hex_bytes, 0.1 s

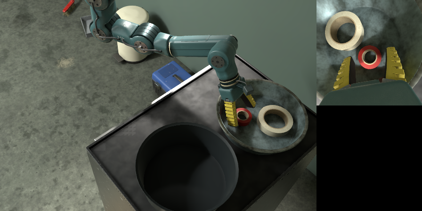R 288 964 681, 40 85 -35, -66 0 -75, 81. Base. Camera 986, 0 80 60, 100 -1 0

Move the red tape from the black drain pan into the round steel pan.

820806747800824802204800800800
